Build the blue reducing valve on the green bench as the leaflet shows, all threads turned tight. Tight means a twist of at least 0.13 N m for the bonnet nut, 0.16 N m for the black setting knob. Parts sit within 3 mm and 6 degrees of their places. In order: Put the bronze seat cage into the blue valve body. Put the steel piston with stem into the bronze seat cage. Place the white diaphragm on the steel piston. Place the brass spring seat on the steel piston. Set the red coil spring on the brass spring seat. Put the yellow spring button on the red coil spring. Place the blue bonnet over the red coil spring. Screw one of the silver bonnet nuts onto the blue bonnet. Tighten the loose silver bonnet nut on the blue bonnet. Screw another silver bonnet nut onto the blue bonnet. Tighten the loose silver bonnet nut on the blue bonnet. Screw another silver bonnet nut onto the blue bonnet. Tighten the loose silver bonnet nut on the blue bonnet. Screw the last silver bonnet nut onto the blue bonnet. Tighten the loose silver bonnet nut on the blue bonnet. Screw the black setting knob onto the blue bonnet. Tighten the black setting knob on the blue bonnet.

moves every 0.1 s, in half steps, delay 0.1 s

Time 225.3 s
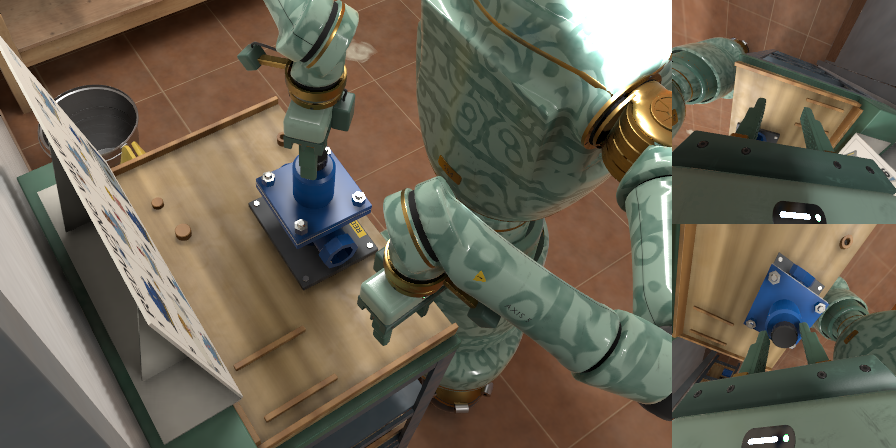C557 R504676388500600499503501600043e480625456 L530685335500600500421500438050e593655308

R502498500500386500500
R502498502500386500500
R500498502500394500460
R500498502500436500460
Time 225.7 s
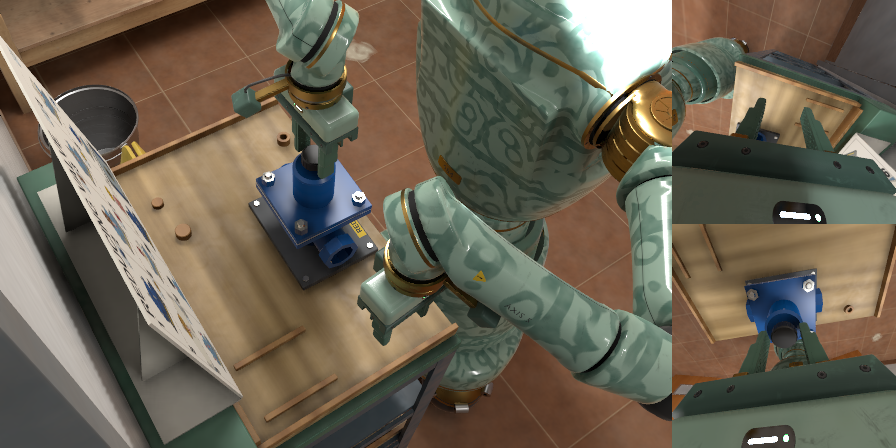C557 R504676388500600499427500569033e481623457 L530685335500600500421500438050e593655308

R500500500500478500467
hold
R500500502500508500500
R500500502500548500500
